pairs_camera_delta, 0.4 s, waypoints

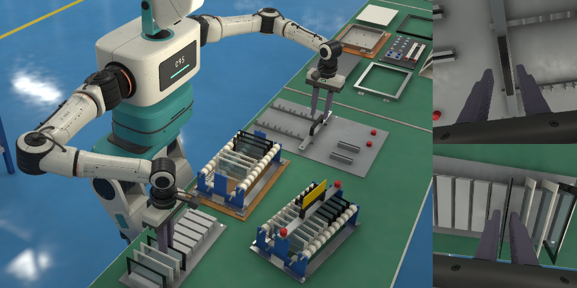R -137 278 1387, -3 80 59, -51 50 -70, 15. L 382 -113 1894, -3 80 60, -86 -32 39, 37. Base. Camera 1116, 3 -80 -60

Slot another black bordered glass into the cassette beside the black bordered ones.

R: position x=+0 y=+0 z=+0 grip=-15 | L: position x=+0 y=+0 z=+0 rotation rx=+0.0 ry=-0.1 rz=+0.1 | base forward=+0 left=+0 turn_left=+0.0
